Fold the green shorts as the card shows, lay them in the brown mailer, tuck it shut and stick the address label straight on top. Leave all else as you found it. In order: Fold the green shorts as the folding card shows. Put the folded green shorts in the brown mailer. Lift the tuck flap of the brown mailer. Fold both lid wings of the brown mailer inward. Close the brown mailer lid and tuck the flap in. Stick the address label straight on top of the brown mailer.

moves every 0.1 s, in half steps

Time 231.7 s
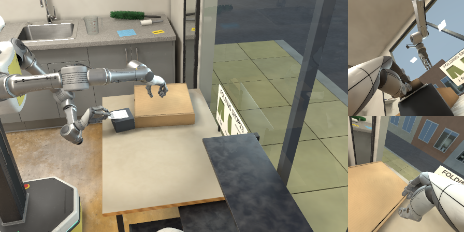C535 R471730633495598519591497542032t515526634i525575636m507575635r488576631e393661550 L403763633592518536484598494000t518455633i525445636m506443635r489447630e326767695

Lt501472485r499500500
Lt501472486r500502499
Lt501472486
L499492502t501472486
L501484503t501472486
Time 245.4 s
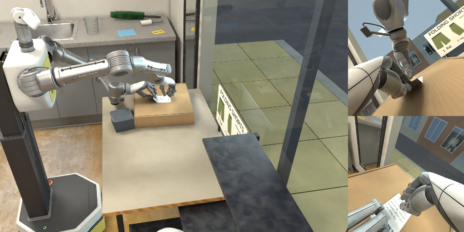C535 R485758681492598515589500546006t517539634i524561636m507562635r488562631e432666593 L466761679572569510431572490000t518455633i526445636m507443635r489432631e364747745

hold
hold
R500498496
hold
R498498495
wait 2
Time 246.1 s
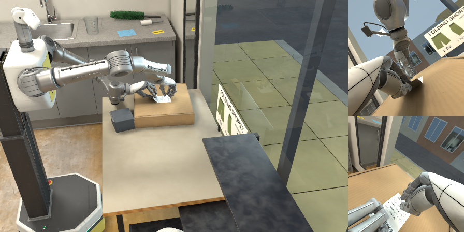C535 R485758680492598515589500546006t517539634i524561636m507562635r488562631e433666592 L466761679572569510431572490000t518455633i526445636m507443635r489432631e364747745

hold
L499498497500500500500
L499496497501500498500
L499494497500500496500
L496492498500500496500
L496492498
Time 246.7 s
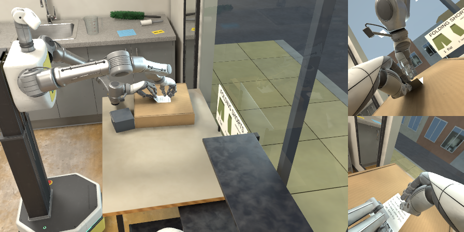C535 R485758680492598515589500546006t517539634i524561636m507562635r488562631e433666592 L466760679573568510433574490000t518455633i526445636m507443635r489432631e364748745

L496494498501500498500
hold
hold
hold
R494506499
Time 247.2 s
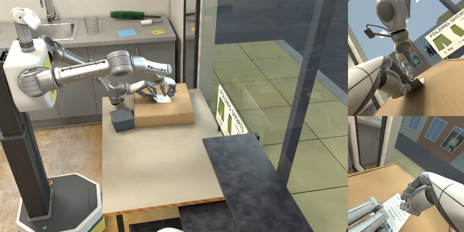C535 R485758680492598515589500546006t517539634i524561636m507562635r488562631e433666592 L466760679574567510434574490000t518455633i526445636m507443635r489432631e364748745

R491516500
R490522502
R493520501
R494518499 L498498499
R495514497
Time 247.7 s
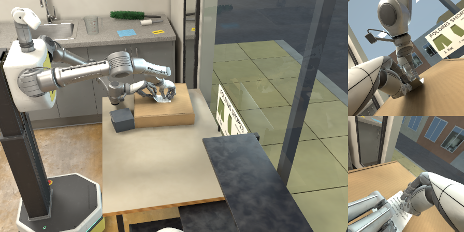C535 R484763681492598516589500546005t517539634i524561636m507561635r488562631e433668594 L466760679573567510434574490000t518455633i526445636m507443635r489432631e364748745

R495512497
R495510497
R495508497
R495506497m500502502
Rt500501500
Rm500502503
Rm500503503
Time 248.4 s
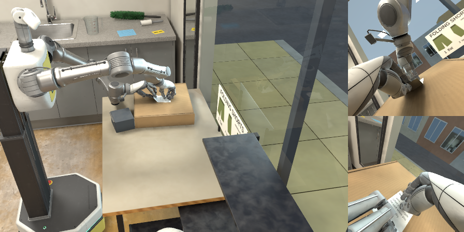C535 R484763681493599516589499546004t517540634i524561636m506559635r488561631e433668595 L466760679573567510434574490000t518455633i526445636m507443635r489432631e364748745

Rr501501501
Rr500501500
Rm500504503
Lt504480492i496514494m499507497r500493500
Rm500505503 Lt501493498i499505498m500502499r500498500
Rr500499500 Lt500501500i500499500m500499500r500501500
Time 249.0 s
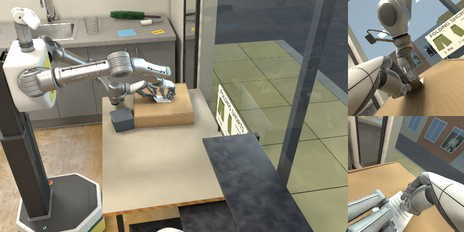C535 R484763681493599516589499546004t517540634i524561636m506560635r488562631e433668594 L466760679574567510434574490000t518455633i525445636m507443635r489428631e364748745

Lr500503500
Rm501506503 Lt500501500i500499500m500499500r500501500
Li500499500m500499500r500499500
Lt500503500i500497500m500497500r500497500
Lt499508500i500492500m500493500r500493500
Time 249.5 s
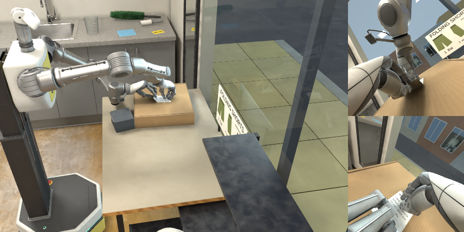C535 R484763681493599516589499546004t517540634i524561636m507560635r489561631e433668594 L466760679573567510434574490000t517457634i526443636m507441635r489430631e364748745

Rm500506503 Lt498513500i500487500m500490500r500490500
Rm500507503 Lt497517499i499487499m500489500r500488500
Lt497517499i499490499m500491500
Lt498513499
Rm500508504 L496496500t498510500i500498500r500500501
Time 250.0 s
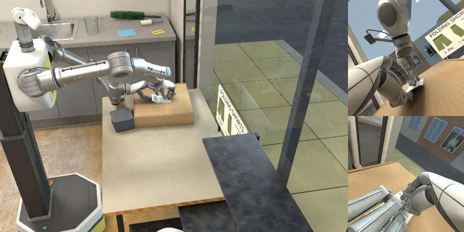C535 R484763681493598516589499546004t517540634i524561636m506560634r489561631e433668594 L466760679574567510434574490031t515474632i525427635m507427635r489416631e364748745

Rr500501500 L494496499t498509501r500502500
L492496498
Rm500509504 L487496498r500503500
L485496499t499506501
L479494498t499505501r500503500
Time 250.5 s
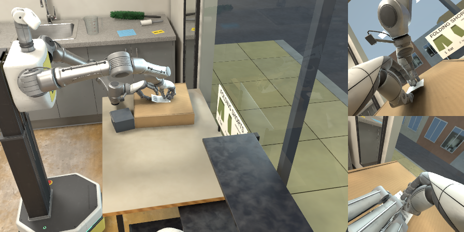C535 R484763681492598516589499546004t517540634i524561636m506560634r488562631e433668595 L466760679574567510434574490034t514477633i525427635m507426635r489419631e363748745

Rm501509505 L472492498501502503500t499505501r500503500
L470492497t500500501r500503500e495494511
Rm501508504 L478494496501504503500t501494500r499503500
L479494497t501492500r499503500
L479496498499504502500r500503500
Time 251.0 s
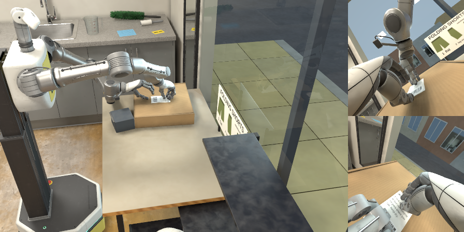C535 R484763681493599516589499546005t517540634i524561636m507561636r488562631e433668594 L459758678573568509433573492034t514476634i525427635m507426635r488424631e361747748

L479496498499504502500t501496500
Rm500508503 L481498497501502503500
L486498497501502503500
R497506496 L490498497
L494500499
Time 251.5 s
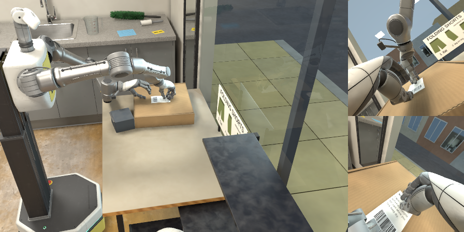C535 R484763681493599516589499546005t517540634i524561636m506562635r488562631e433668594 L455758678572569507431572494030t515472634i525427635m507426635r489426631e359748750

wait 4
L501498498
Rm501507503
L501498498
hold
hold
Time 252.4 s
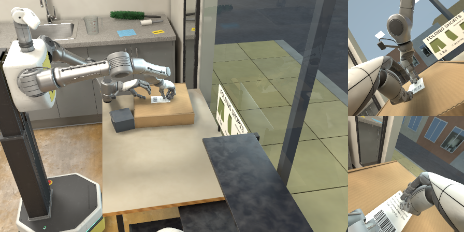C535 R484763681492598516589499546005t517540634i524561636m507561635r488562631e433668594 L455758678572569507431572494030t515472634i525427635m507426635r489426631e359748750

hold
Rm500507504 L494500504499500502500
L488498510
L482498518501502503500e489486523
Rm500507503 L478498523500502504500e485482531
L475498523500502504500
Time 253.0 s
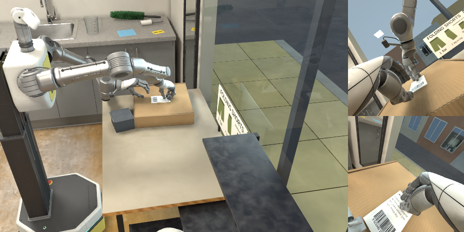C535 R484763681493598516589499546005t517540634i524561636m507561636r488562631e433668594 L451758681570571506429571494030t515472634i525427635m507426635r489426631e356746754

L473498518500502504500
L474498516500502504500
L474498516500502504500
L474498512500504504500
L473498509500504504500
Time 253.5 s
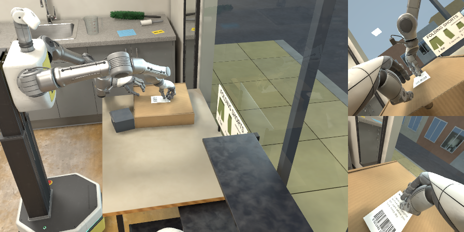C535 R484763681492598516589499546005t517540634i524561636m506561636r488562631e433668594 L444757686568574504426568496030t515472634i525427635m507426635r489426631e350743760

L475498506500502504500
L474498503500502504500e491490513
L471502499499502506500
L470504498499502506500
L469508496501502507500
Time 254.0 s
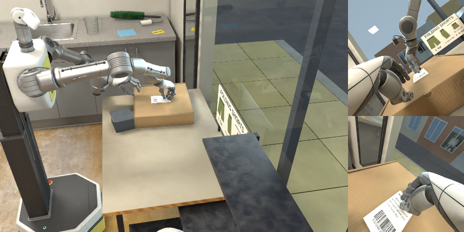C535 R484763681492598516589499546005t517540634i524561636m506561635r488562631e433669594 L437758687564577502423564497030t515472634i525427635m507426635r489426631e345742764

L473512496
L482516496500502504500
Rm500506503 L493520496
L501522498e499502497
L504522497e501502498
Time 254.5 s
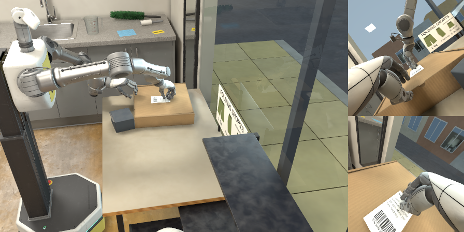C535 R484763681493599516589499546005t517540634i524561636m506561635r488562631e433669594 L433763686562579501421562498030t515472634i525427635m507426635r489426631e343743764

L505516498
L505514498
hold
hold
hold
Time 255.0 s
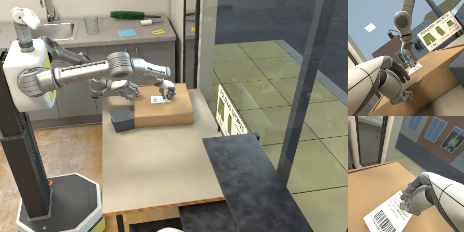C535 R484763681493599516589499546005t517540634i524561636m506561635r488562631e433669594 L434766686562579501421562498030t515472634i525427635m507426635r489426631e342744763

L503500499
L507500499
L507498499
L507498499
L507498499
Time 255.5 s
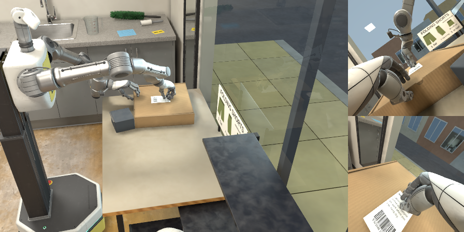C535 R484763681493599516589499546005t517540634i524561636m506561635r488562631e433669594 L436766687562579501421562498030t515472634i525427635m507426635r489426631e343744763

L508498497
Rm501506502 L505498498
hold
hold
hold
